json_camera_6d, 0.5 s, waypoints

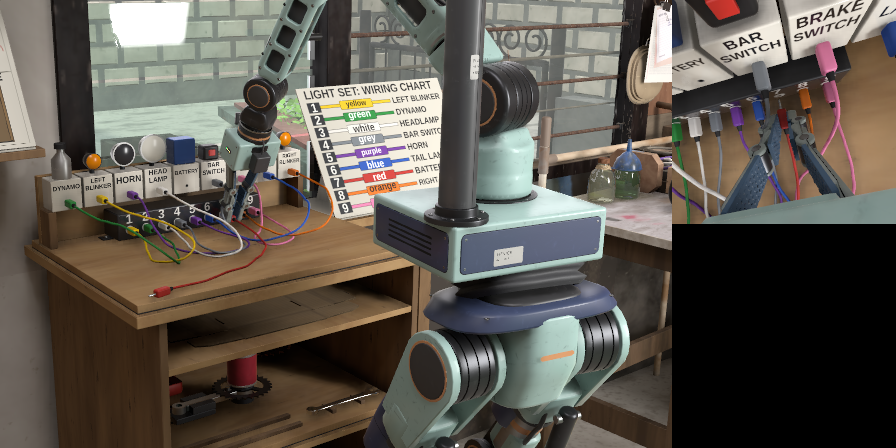R -206 -27 1920, -28 78 56, 79 -14 59, 12. Camera 530, 1 -97 -26
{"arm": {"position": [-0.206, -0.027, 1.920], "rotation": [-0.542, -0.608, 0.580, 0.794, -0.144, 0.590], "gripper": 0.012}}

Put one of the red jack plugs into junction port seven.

{"arm": {"position": [-0.213, -0.030, 1.933], "rotation": [-0.535, -0.609, 0.586, 0.800, -0.142, 0.583], "gripper": 0.000}}
